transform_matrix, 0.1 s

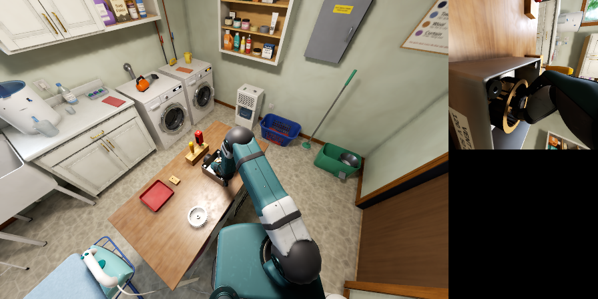R 587 241 76, 65 -27 -71, 30 95 -9, 13, tips 16 28 124, 15 66 125, 6 45 63. Base. Camera 16 178 955, 63 4 -78, 6 -100 0
matrix: -0.696 0.299 0.653 0.587 0.154 0.950 -0.270 0.241 -0.702 -0.087 -0.707 0.076; gripper: 0.013; thumb: 0.016 0.028 0.124; index: 0.015 0.066 0.125; middle: 0.006 0.045 0.063
base: 0.000 0.000 0.000

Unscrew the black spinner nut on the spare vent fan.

matrix: -0.711 0.317 0.628 0.586 0.175 0.944 -0.279 0.241 -0.682 -0.089 -0.726 0.077; gripper: 0.000; index: 0.015 0.065 0.125
